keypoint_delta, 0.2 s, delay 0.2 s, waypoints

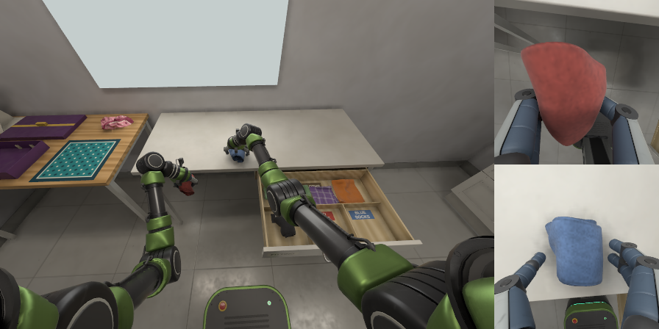R -56 685 689, -1 92 39, 100 0 2, 95, tips 0 -57 146, 12 56 147, -12 55 147. L -282 684 463, -1 98 22, 100 0 5, 15, tips 0 15 144, 12 -16 146, -12 -17 146. Base. Head -3 49. Camera 1526, 0 75 66, 100 0 0

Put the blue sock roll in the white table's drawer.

R500518507496500498504500498t500499500i500501500m500501500 L500500501486502497512501498t500496498i500503499m500503499 B500500500 E499501
